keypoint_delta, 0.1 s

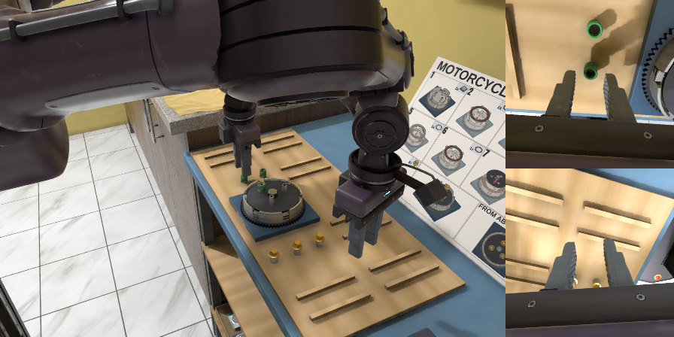R 153 459 481, 0 100 0, -72 0 -69, 29. L -42 527 808, 0 100 0, 40 0 -92, 30. Base. Camera 580, -2 55 83, 100 4 0

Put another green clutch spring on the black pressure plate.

R500500500 L501504500 B500500500
